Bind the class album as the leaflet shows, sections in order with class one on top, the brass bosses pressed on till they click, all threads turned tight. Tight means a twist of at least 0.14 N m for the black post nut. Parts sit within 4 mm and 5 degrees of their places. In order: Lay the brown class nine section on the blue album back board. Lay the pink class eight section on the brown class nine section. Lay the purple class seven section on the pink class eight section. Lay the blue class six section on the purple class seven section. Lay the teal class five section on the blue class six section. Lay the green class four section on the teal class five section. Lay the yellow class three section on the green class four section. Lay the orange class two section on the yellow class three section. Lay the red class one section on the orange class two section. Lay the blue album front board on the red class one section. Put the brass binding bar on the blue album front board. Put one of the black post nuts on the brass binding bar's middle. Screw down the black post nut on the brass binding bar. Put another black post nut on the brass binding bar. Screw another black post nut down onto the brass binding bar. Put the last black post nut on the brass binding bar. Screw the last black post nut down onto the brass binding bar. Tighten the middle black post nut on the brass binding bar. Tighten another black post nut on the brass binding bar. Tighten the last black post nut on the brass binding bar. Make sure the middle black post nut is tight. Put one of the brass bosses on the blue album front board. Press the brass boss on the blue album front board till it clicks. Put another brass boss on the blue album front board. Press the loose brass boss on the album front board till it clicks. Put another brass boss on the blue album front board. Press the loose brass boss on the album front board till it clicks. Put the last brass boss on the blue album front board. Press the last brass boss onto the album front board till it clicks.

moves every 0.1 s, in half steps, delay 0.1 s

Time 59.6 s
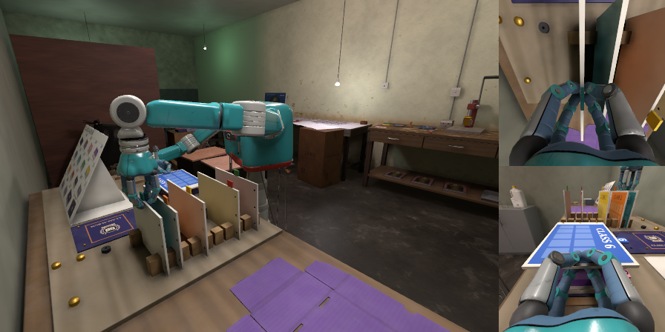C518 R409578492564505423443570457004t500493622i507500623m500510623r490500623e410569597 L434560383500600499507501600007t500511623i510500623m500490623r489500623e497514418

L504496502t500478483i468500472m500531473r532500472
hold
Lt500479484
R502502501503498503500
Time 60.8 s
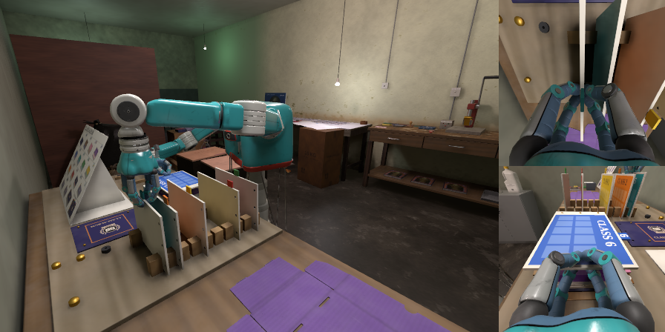C518 R409580492563519424437569465005t500493622i508500623m500511624r489500623e407565598 L434558383500600499507501600004t500509621i508500622m500491622r491500622e497513418

R498504504519500516500t500497500i503500500m500502499r498500499 L511418531484500517500
R497508507522500520500t500496500i504500500m500503499r497500499e478458506 L501428550483500521500
R494506510522500520500t500493500i507500500m500504499r496500499 L481448568484500519500
R488504514516500513500t500493501r496500500 L455472579491500511500
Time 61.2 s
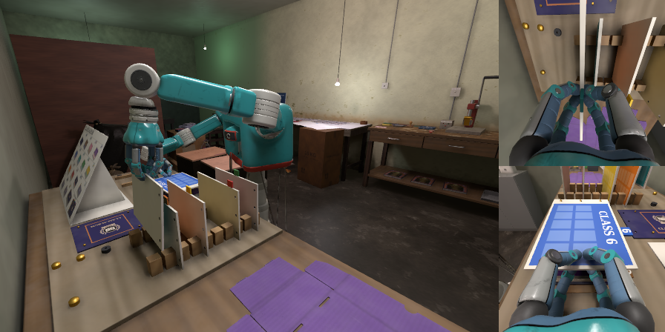C518 R409582492560534428430566472012t500489622i511500623m500515623r485500623e404559598 L435542389489599489507511599004t500509621i508500622m500491622r491500622e507507417

R484496519t500494501i505500501m500505500r494500501 L439488581
R482484523t500494501i506500501m500507500r494500501 L430496586500502500500
R483470521495500502500t500496500m500505500r496500500 L435496586500506500500
R488454514479496513500i503500500m500501500r500500499 L453496583500516500500
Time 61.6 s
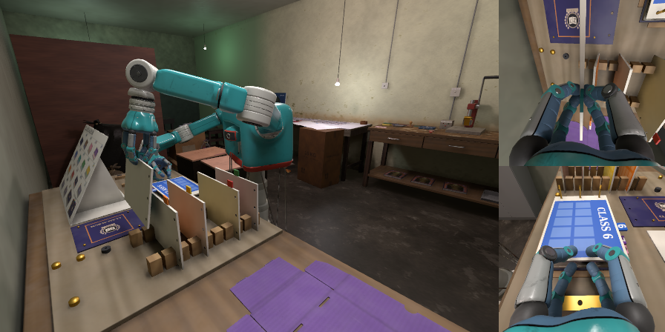C518 R406582496558543431426563477026t500481623i518500623m500520623r479500623e401555601 L422539406484598485506516599004t500509621i508500622m500491622r491500622e501506418

R493446508464494524500r501500500 L471496577499528502500e475494509
R495448502450492532500m500498500 L485498568499534502500
R496454498443490535500 L495496561500536500500
R500458496441490539500 L501496565503534499500
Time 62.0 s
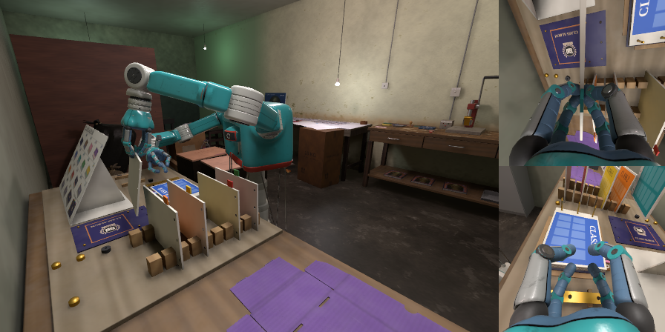C518 R403571498555534424419544461029t500479623i521500623m500521623r479500623e400556606 L414539422481597488524517596004t500509621i508500622m500491622r491500622e494506421

R501460492440490541500 L508496575503528497500
R506462490442486541500 L524496583506506491500t500480485r532500471
R512466486444484542500e520522472 L541494586508484486500
R517470479445484545500e519512464 L548496584509472484500
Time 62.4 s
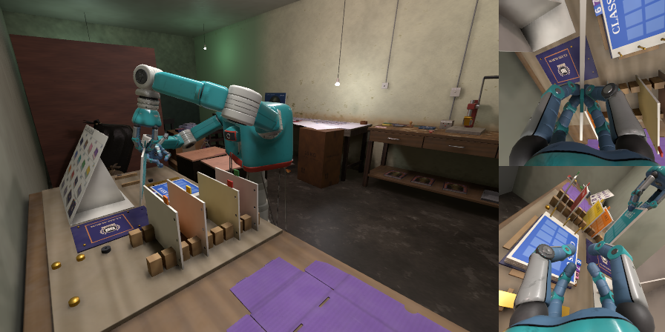C518 R403563496554516417417498445028t500479623i521500623m500521623r479500623e404564606 L416539438482598494540513591004t500509621i508500622m500491622r491500622e492505421

R520472478448484548500 L547496582508468486500
R520474478451484545500 L544496576508468486500
R516474481456484540500 L541494569508470486500
R515480484466488531500 L532494554507476488500
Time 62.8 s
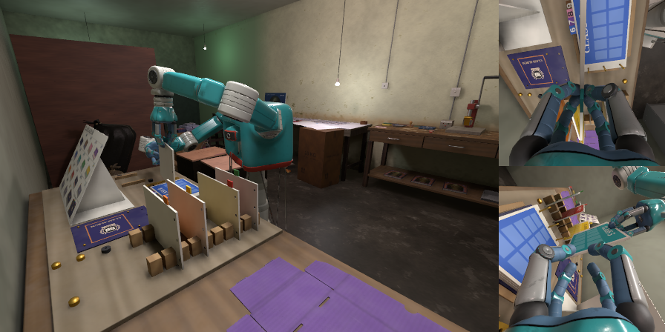C518 R407557491561503421432450446028t500479623i521500623m500521623r479500623e408566597 L426539456494600497520504598004t500509621i508500622m500491622r491500622e490503423

R511484489476492523500 L523496540504484491500
R506492496488496513500 L512496522502492496500
hold
hold
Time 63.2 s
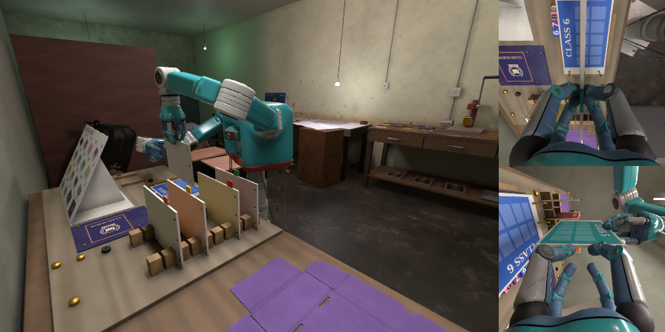C518 R409554489566500425446430453028t500479623i521500623m500521623r479500623e410565591 L430539464500600499507501600004t500509621i508500622m500491622r491500622e488502424

R502496501 L503496499
R504496502
R513496501503502499500
R523496501507504499500
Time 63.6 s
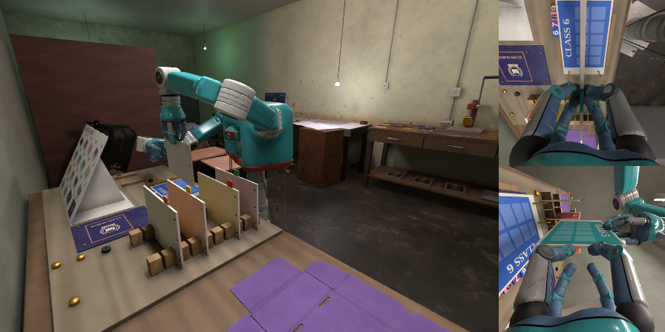C518 R409554489566500425446430453028t500479623i521500623m500521623r479500623e410565592 L431539464500600500507500600004t500509621i508500622m500491622r491500622e488502424

R524496495
R521496487
R520498482
R519498480t500504500i496500500m500497500r505500500
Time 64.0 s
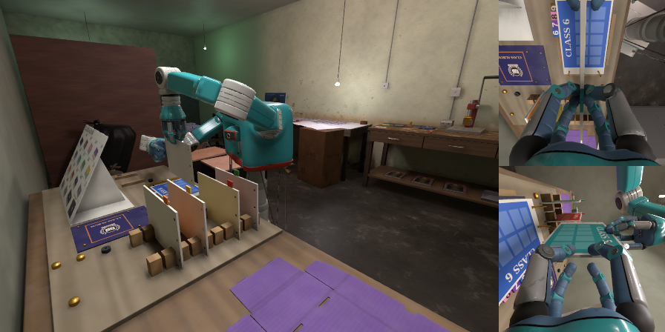C518 R414554487565502424445432452028t500479623i521500623m500521623r479500623e410566593 L431539464500600500507500600004t500509621i508500622m500491622r491500622e488502424

R516498483t500505500i495500500m500496500
R514496486t500505500i495500500m500496500r506500500
R509498493t500505500i494500500m500496500r506500500
Rt500505500i494500500m500496500r506500500
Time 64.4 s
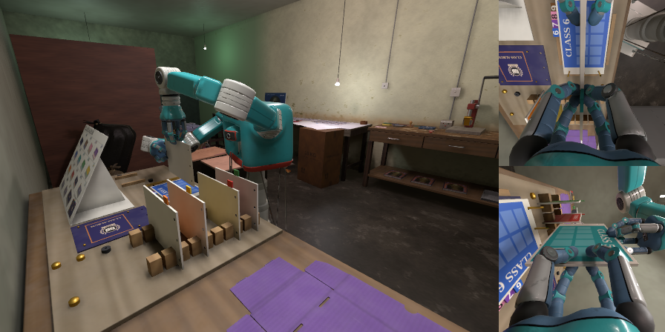C518 R417554484565502424445432452020t500484623i516500623m500517623r484500624e411566590 L431539464500600500507500600004t500509621i508500622m500491622r491500622e488502424

R502498501t500505500i494500500m500495500r506500500
Rt500505500i494500499m500495500r506500499
Rt500505500i494500499m500495500r501500499 Lt500480486i469499472m499531472
Rt500500499i499500500m500495500r501500499
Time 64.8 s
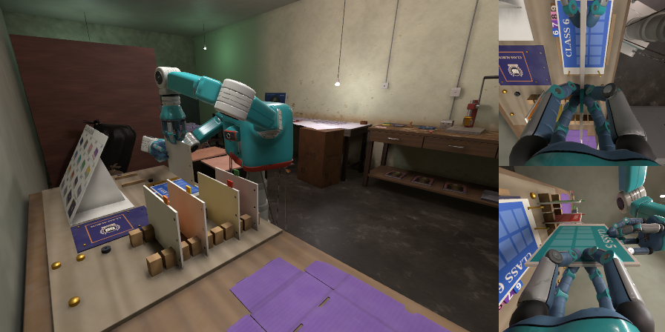C518 R417554483565502424445432452009t500490624i510500624m500512624r488500624e412566589 L431539464500600500507500600004t500509621i508500622m500491622r491500622e488502424

Rt500510494i486500492m500486492r517500491
Rt500519487i473500480m500474481r530500479
Rt500525481i465500469m500467470r536500469
Rm500469472r534500470
Ri467500471 Lt500485490i475499481m499525481r527499480
Rt500523483 Lt500495497i490500495m500510495r510500494
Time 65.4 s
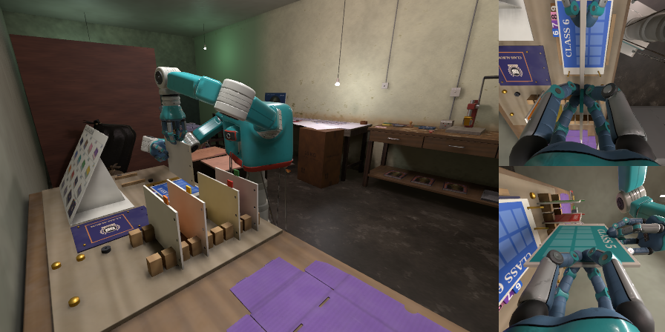C518 R417554483565502424445432452004t500492622i508500623m500509622r491500623e412566589 L431539464500600500507500600004t500509621i508500622m500491622r491500622e488502424

Lt500501500i501500500m500499500r499500500
Lt500502500i502500500m500498500r498500500
Lt500502500i503500500m500497500r497500500
Lt500503499i503500499m500496499r496500499
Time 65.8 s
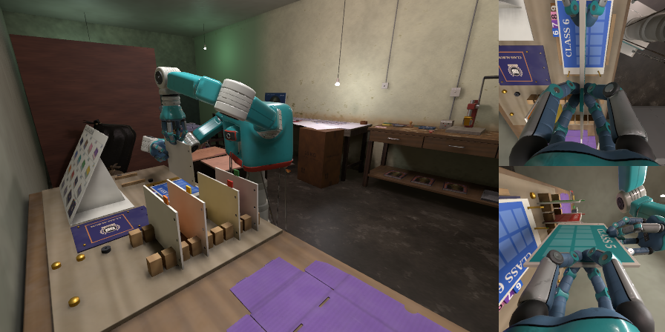C518 R417554483565502424445432452004t500492622i508500623m500509622r491500623e412566589 L431539464500600500507500600008t500511622i510500623m500489623r489500623e488502424

Lt500507500i508500500m500493500r493500500
Lt500508500
Lt500505501i505500501
Lt500501501
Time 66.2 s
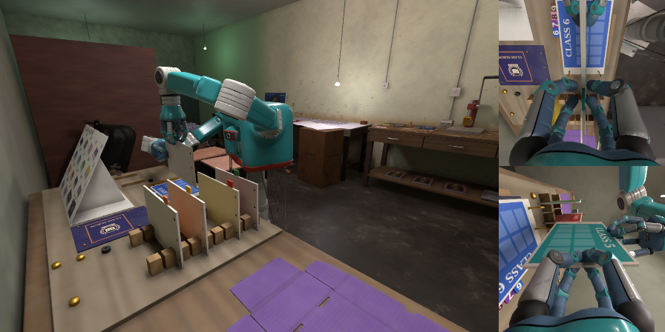C518 R417554483565502424445432451004t500492622i508500623m500509622r491500623e412566589 L431539464500600500507500600023t500519622i517500623m500483622r482500623e488502424

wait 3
Rm500468472r533500472
L504494500
L514484486
L529472471
L549468455
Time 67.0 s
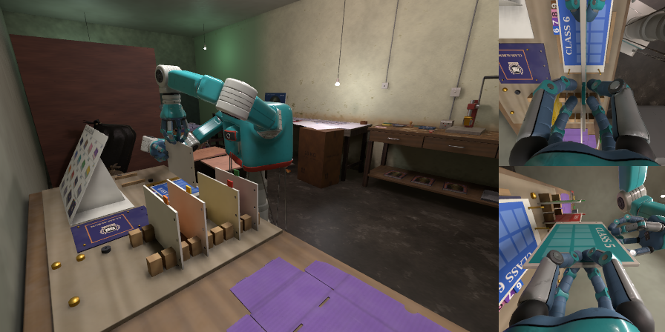C518 R416554483565502424445432451004t500492622i508500623m500509622r491500623e412566589 L432537462500600500507500600024t500519623i518500623m500482623r481500623e489502423

R504496502501500498500 L565472447
R498500504510502487500 L576490445
R495504507519502473500 L584508448
R492508510529500460500e492498510 L585518450
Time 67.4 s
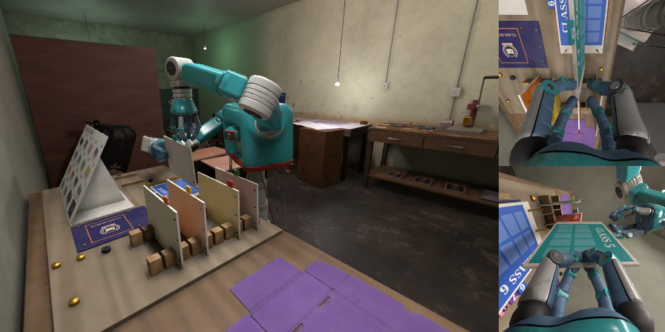C518 R416555484564502423441438448004t500492622i508500623m500509622r491500623e411566590 L446533451500600500507500600024t500519623i518500623m500482623r481500623e505501419

R489508511537500450500 L585520450
R487510512542502444500 L585520450
R488512513544502445500 L585520450
R488516513544502445500 L584520452
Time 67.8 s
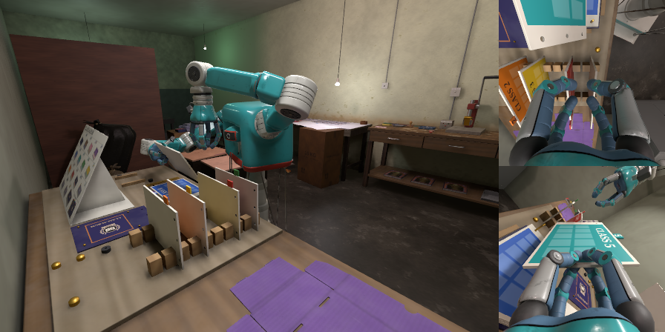C518 R413557486564500423425480437004t500492622i508500623m500509622r491500623e410566592 L464538440500600500507500600024t500519623i518500623m500482623r481500623e529501419

R488520513544502445500 L582520453
R490532515545502447500 L576522456e591492541
R492542519549502449500 L565528462e573496538
R493544517547502454500t500522484i467500470m500468471 L540532475e546500525
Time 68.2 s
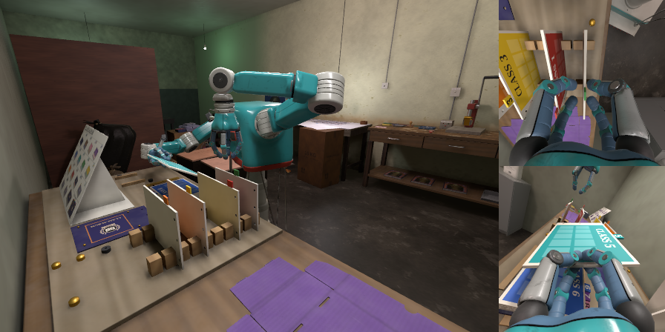C518 R411564489563501423427532440004t500492622i508500623m500509622r491500623e409566595 L481543430500600500507500600024t500519623i518500623m500482623r481500623e551499427

R494542515543502459500 L520532489
R495532511533502468500 L505518498
R499522508522502477500e495496507
R500508504512500487500e497494503
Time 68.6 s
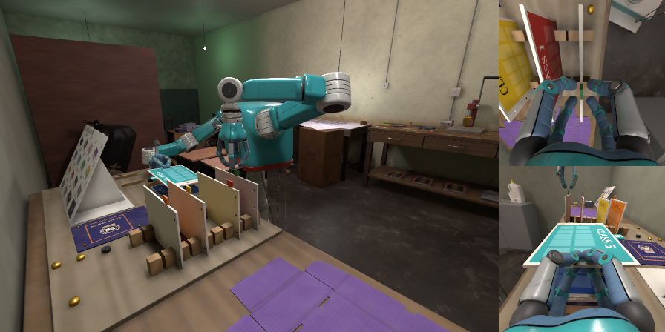C518 R409572492563505423440566455004t500492622i508500623m500509622r491500623e408567598 L485549427500600500507500600024t500519623i518500623m500482623r481500623e558499431

R499500502
hold
hold
R504498502 L500508500
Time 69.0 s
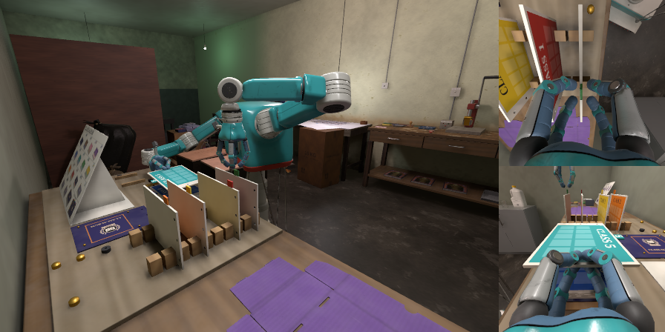C518 R409573492564506423442570458004t500492622i508500623m500509622r491500623e408566598 L485549427501600500507500600024t500519623i518500623m500482623r481500623e558498431

R505502504498500499500 L498522499
R503504503 L501530498
R501502503 L502530501
R502504501 L502526501
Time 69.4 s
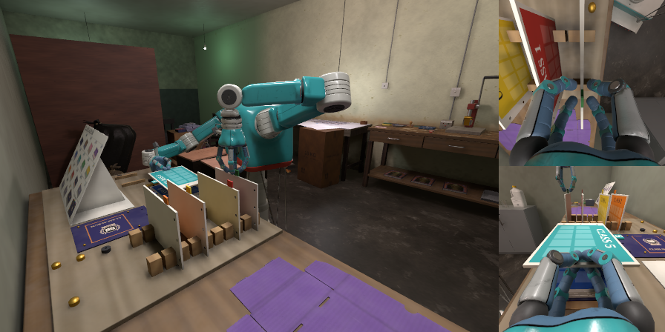C518 R410574492564505423442570457004t500492622i508500623m500509622r491500623e408567599 L485554427501600500507500600024t500519623i518500623m500482623r481500623e557498430

R502506501 L502524501t500496500i496500500m500503500r503500500
R502508501 L502516501i495500500m500504500r504500500
R502508501 L500510500t500495500i495500500r504500500
R502508501 Lt500495500i495500500m500504500r504500500
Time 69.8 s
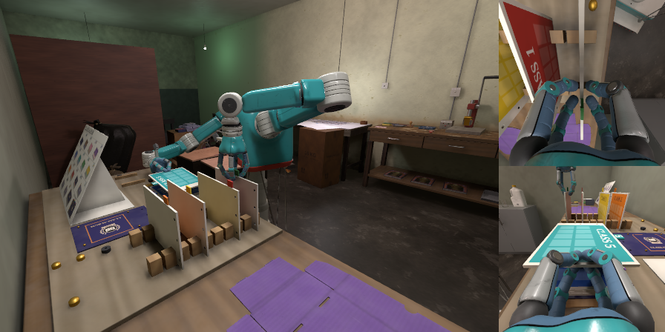C518 R410576492563505423442570457004t500492622i508500623m500509622r491500623e409568598 L485559427501600500507500600018t500516623i515500623m500484623r483500623e557498430

R502508501 Lt500495500i495500500m500504500r504500500
Lt500495500i495500500m500504500r504500500
Lt500499500m500504500r505500500
Lt500501500i500500499m500505500r505500500
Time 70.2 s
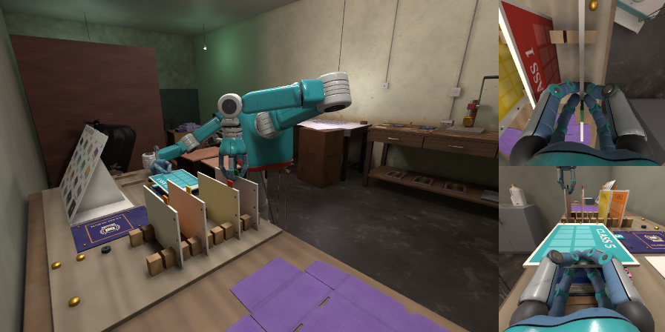C518 R410578492563505423442570457004t500492622i508500623m500509622r491500623e409569598 L485560427501600500507500600010t500511624i511500624m500488623r488500623e557498430

Lt500499500i497500499m500501500r501500500
Lt500488494i483500491m500514492r513500492
Lt500479487i471500480m500526481r526500481
Ri467499470m500468470r533499473 Lt500474480i465500469m500533470r533500470
R500500500502498501500 Lt500476481i466500470m500532472r532500472
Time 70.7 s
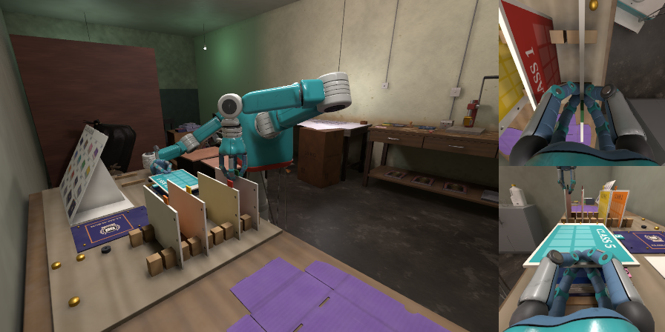C518 R410578492564506423442570457004t500492622i508500623m500509622r491500623e409569598 L485560427501600500507500600004t500509623i509500623m500491622r491500622e557498430

R498502499505498504500 Lt500476482m500531473r531500473
R501500498507500505500
R503498499508500507500 Lt500477483
R503496499508500507500
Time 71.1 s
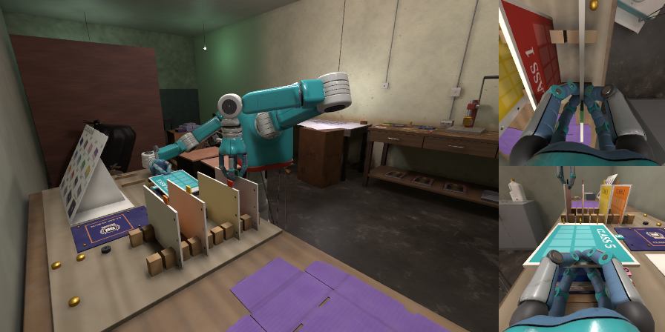C518 R409579492564510424441570459004t500492622i508500623m500509622r491500623e409567597 L485560427500600500507500600004t500508622i509500623m500491622r491500622e557498430

R502494501508500507500t500517489i473499479m500473479r526499481 L502492501
R502496501506500507500t500506497i490500494m500490494r510500495 L502474501
R501498503506500507500t500499500i501500500m500501500r499500500 L501450503
R498502504511500509500t500498500i502500500m500502500r498500500 L500424504
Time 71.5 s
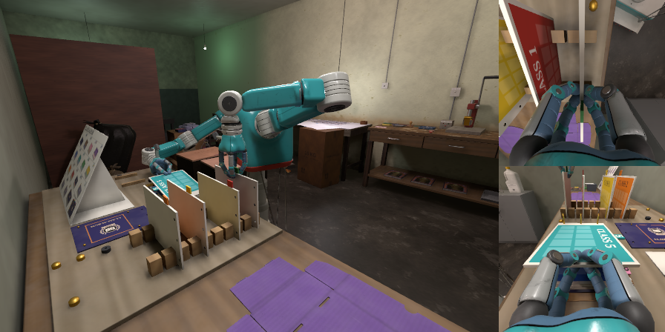C518 R410579492563518425437568463006t500491623i509500623m500510623r490500623e407564598 L485556427500600500507500600004t500508622i509500623m500491622r491500622e557498430

R496504505518500514500t500497500i503500500m500503500r497500500 L495410511
R495506507520500519500t500496499i504500499m500503499r497500499 L476422531
R494504509522500520500t500495500i506500500m500504500r496500499 L457446554
R490502513514500512500m500504500r496500499 L442472569
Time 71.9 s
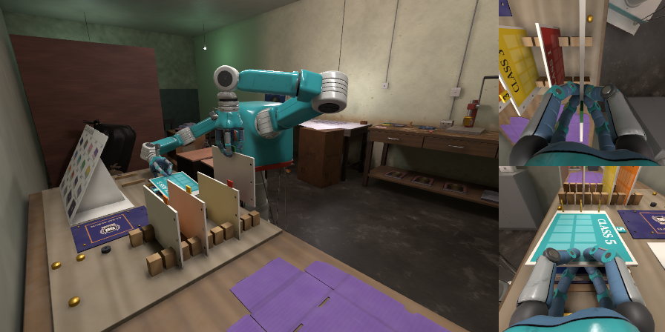C518 R409581493560535428429565472014t500487622i512500623m500514623r486500623e404559599 L481540432500600500507500600004t500508622i508500623m500491622r491500622e554498429

R485496520t500495501i506500501m500506500r494500500 L436490573
R482486523t500495501i505500500m500506500r492500500 L428496570
R483472521497500503500i504500500m500504500r494500500e484482517 L424498564
R486456514482496512500m500501500r498500500 L417498555e382506482
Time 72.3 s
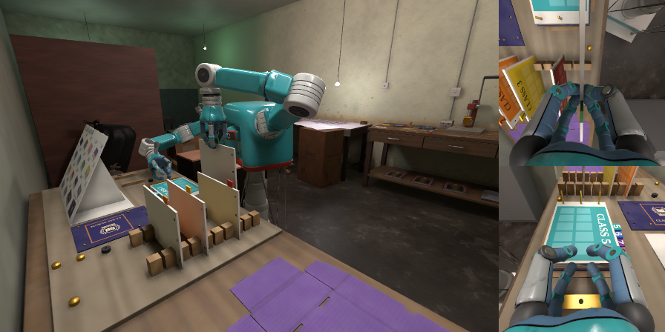C518 R405580497559540430427563475026t500481623i519500623m500520623r479500623e401556601 L466538447500600500507500600004t500508622i508500623m500491622r491500622e535500420

R491448507466494525500r501500500 L414496547
R495450502452492534500 L410496546
R497458497444492538500 L412498542
R499462493441490539500 L416498537
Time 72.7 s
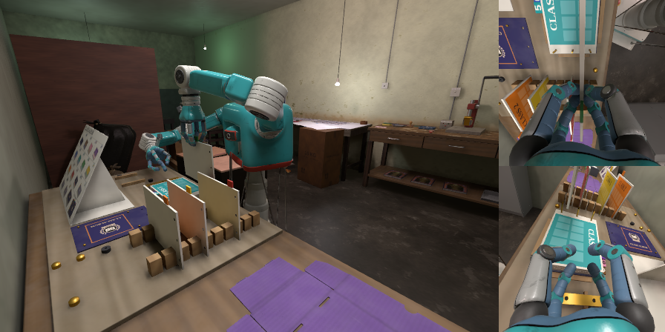C518 R403570498555531422418538457028t500480624i521500623m500521623r479500623e400556607 L447539457501600500507500600004t500508622i508500623m500491622r491500622e509501418

R499462493442490541500 L424496534
R506464490444488542500 L441496528
R513468484445486545500 L459496520
R517470479447484545500 L483496510
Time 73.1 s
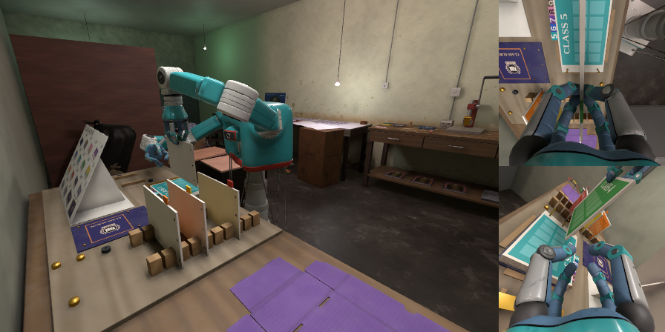C518 R403563496554515417417497445028t500480624i521500623m500521623r479500623e404564606 L433539463501600500507500600004t500508622i508500623m500491622r491500622e490503423

R520470478447482545500 L497496503
R520472478450482544500
R519476480456484540500e510488461
R515480484466488531500e506488470
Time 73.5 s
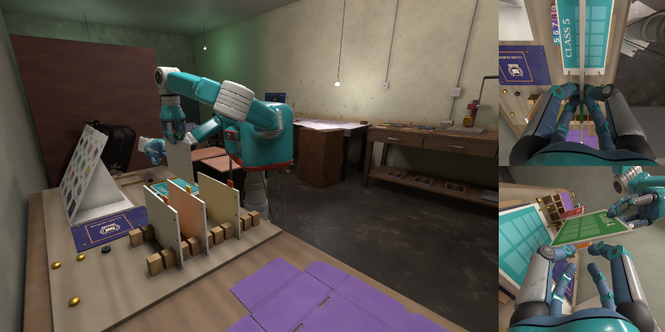C518 R407556491563502422435446447028t500480624i521500623m500521623r479500623e408566597 L430539464500600500507500600004t500508622i508500623m500491622r491500622e487503424

R510486491476492523500e506492479 Le504494502
R506490496488496513500
hold
hold
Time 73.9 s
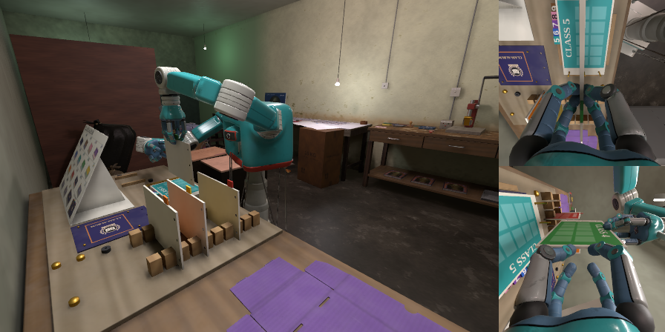C518 R409554489566500425447430453028t500480624i521500623m500521623r479500623e409564592 L430539464500600500507500600004t500508622i508500623m500491622r491500622e488502424

R502498501
R504498502
R513498501501502498500
R520496498503504499500
R523496492
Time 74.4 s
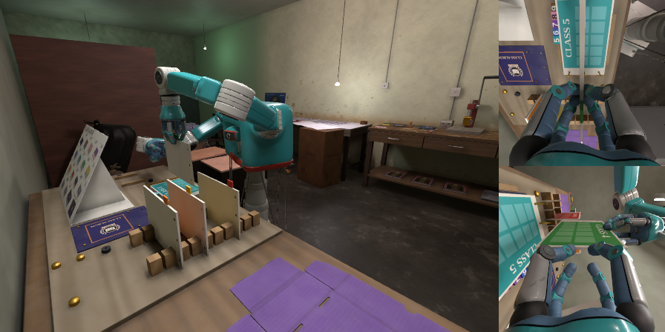C518 R410554489566500425446430453028t500480624i521500623m500521623r479500623e409565592 L430539464500600500507500600004t500508622i508500623m500491622r491500622e488502424

R521496487
R520498482501500498500
R518498482t500505499i496500500m500497500r503500500
R516498483t500506499i495500500m500496500r504500500 Li467501471m500532472r532501472
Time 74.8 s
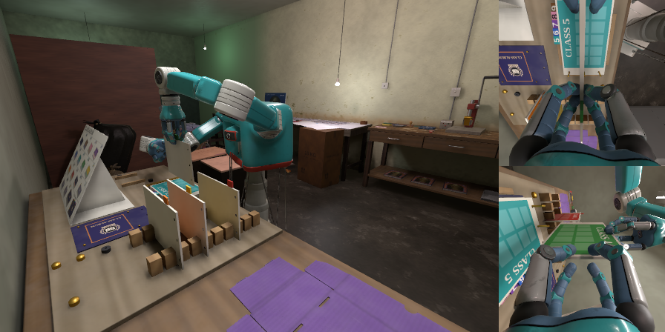C518 R414554486565501424445431453028t500480624i521500623m500521623r479500623e410566591 L430539464500600500507500600004t500508622i508500623m500491622r491500622e488502424

R514496486t500505500i495500500m500496500
R509496493t500504500i495500500m500496500r504500500
Rt500504500i495500500m500496500r504500500
Rt500505500i495500500m500495500r504500500
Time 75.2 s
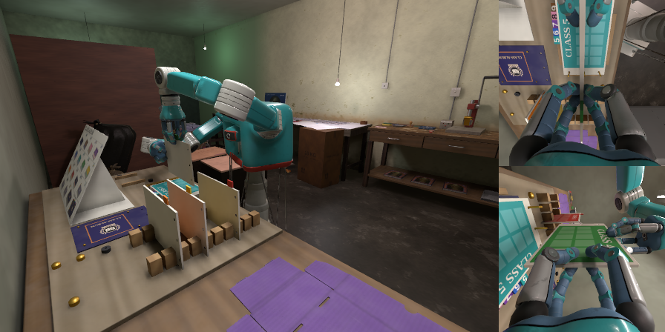C518 R416554483565500424445432452018t500486623i516500623m500517623r483500623e412566589 L430539464500600500507500600004t500508622i508500623m500491622r491500622e488502424

Rt500504500i494500500m500495500r504500500
Rt500504500i494500500m500495500r504500500
Rt500499500i494500500m500500499r505500500
Rt500505497i492500496m500492496r507500497
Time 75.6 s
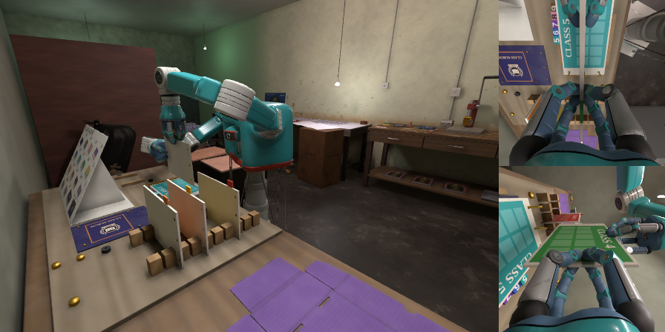C518 R416554483565500424445432452010t500490623i511500624m500513624r486500623e412566589 L430539464500600500507500600004t500508622i508500623m500491622r491500622e488502424

Rt500515491i479500485m500478487r520500487
Rt500523484i469500473m500468476r531500475
R502498501t500524482i467500469m500467472r532500472
R502498501i468500470r531500473 Lt500482488i473501480m500526480r526501481
Rt500522483 Lt500494497i490500495m500510495r510500495
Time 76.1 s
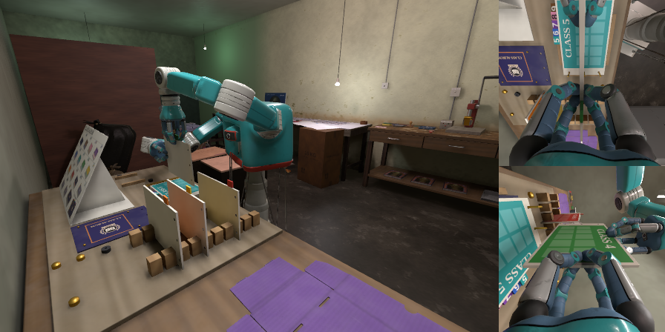C518 R416554483565500424445431453004t500493622i507500623m500510622r489500622e412566589 L430539464500600500507500600004t500508622i508500623m500491622r491500622e488502424

Lt500501500i501500500m500499500r499500500
Lt500502500i502500500m500498500r498500500
Lt500503499i503500499m500497499r497500499
Lt500503499i503500499m500496499r496500499
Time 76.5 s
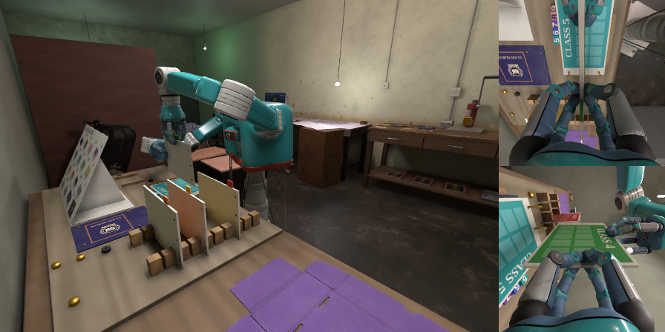C518 R416554483565500424445432453004t500493622i507500623m500510622r490500622e412566589 L430539464500600500507500600009t500511623i511500623m500489623r488500623e488502424

Lt500507500i508500500m500493500r493500500
Lt500507500r493500501
Lt500504501r495500501
L502498501i502500500m500498501r499500501
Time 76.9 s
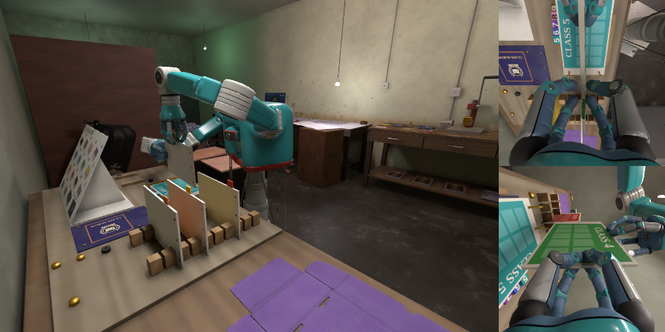C518 R416554483565501424445432452004t500493622i507500623m500510622r490500622e412566589 L430539464500600500507500600022t500518623i518500623m500483622r482500623e488502424

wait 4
L504494500
L514482486
L528470468
L542468446
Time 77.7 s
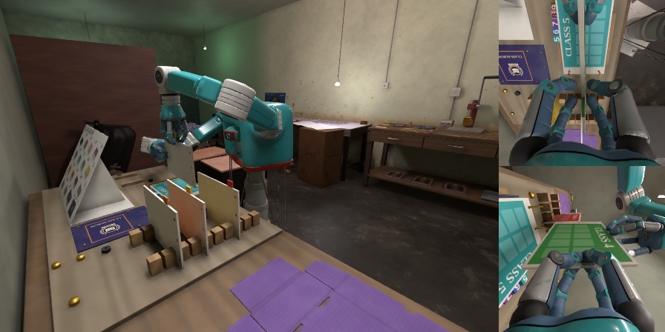C518 R416554483565501424445432452004t500493622i507500623m500510622r490500622e411566589 L431537463500600499507500600024t500519623i519500623m500481623r482500623e489502424

R502496501501500498500 L545474426
R498500504509500489500 L541492411
R495504507519500475500 L532508405
R492508510532500459500 L527518403
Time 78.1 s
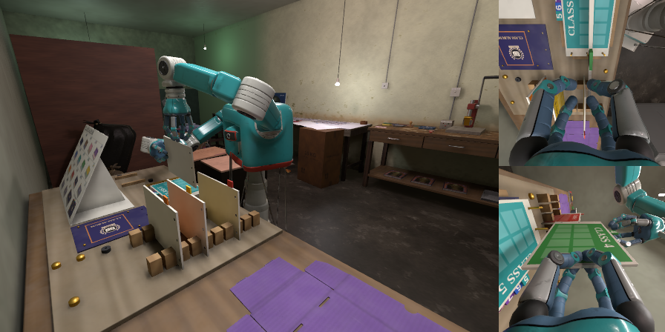C518 R416554483565501424443435450004t500493622i507500623m500510622r490500622e411565589 L440533448500600500507500600024t500519623i519500623m500481623r482500623e502502419

R490510513540500449500 L527520401
R490510513543500446500 L528518404
R488512513544502445500e490498515 L528518404
R488514514544502445500e489498517 L527518403e537500500
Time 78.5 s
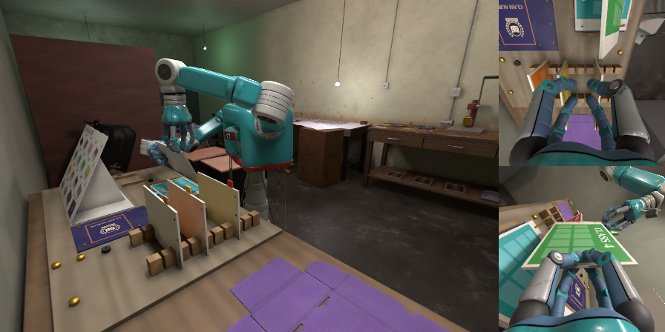C518 R414557486565500424427473437004t500493622i507500623m500510622r490500622e410566591 L446538427501600500507500600024t500519623i519500623m500481623r482500623e514504417

R490520515546502445500e493502517 L527520403
R491530516547502448500e495504517 L523522412499500502500
R493542517549502449500e495504517 L523526423
R493546517547502452500e496504516 L513532451
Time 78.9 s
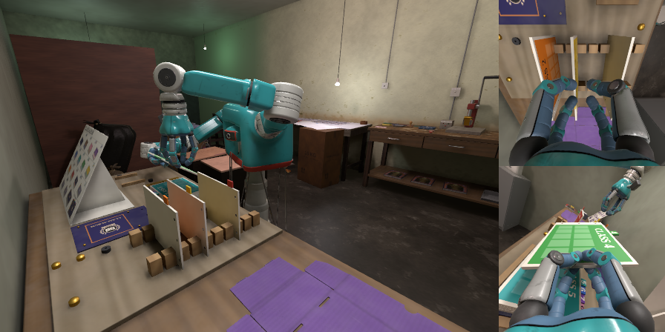C518 R411562489564500423425525438004t500493622i507500623m500510622r490500622e408566595 L451543406500600500507500600024t500519623i519500623m500481623r482500623e521505417

R494542515541502458500e497504512 L506532479
R497532512533500468500 L504520495
R499522508522500477500
R500508504512500487500
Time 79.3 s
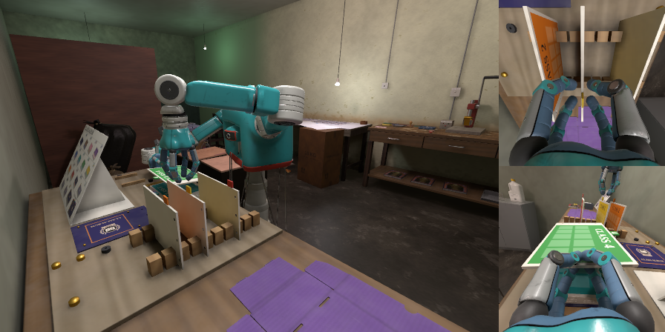C518 R409571491563504423437561452004t500493622i507500623m500510622r490500622e408566598 L453549399501600500507500600024t500519623i519500623m500481623r482500623e522506417

Rt500521484i467501469r531501474
hold
hold
hold
R502496501500502500500 L502508501
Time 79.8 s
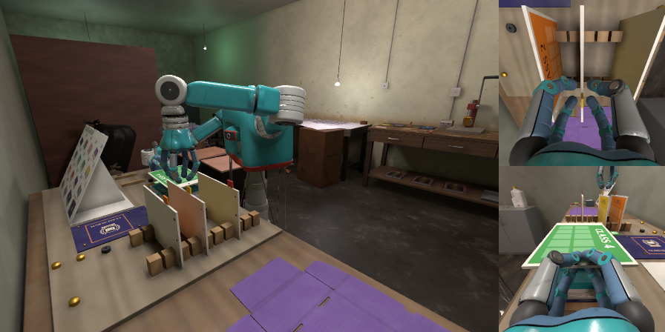C518 R409573492564505423443570457004t500493622i507500623m500510622r490500622e408566598 L453549399500600500507500600024t500519623i519500623m500481623r482500623e523506417

R502498501502504501500 L502520501
R501502503 L502528501
R504504502 L502530501
R502506501 L502528501
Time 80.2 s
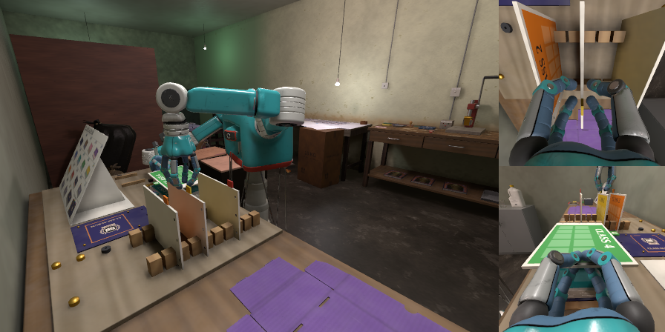C518 R409574492562506422442570459004t500493622i507500623m500510622r490500622e407567599 L453554399500600500507500600024t500519623i519500623m500481623r482500623e523507417

R502508501 L502524501t500495500i496500500m500505500r505500500
R502508501 L502516501i495500500
R502508501 L502510501t500494500m500506500r506500500
R502506501 Lt500494500i495500500m500506500r506500500
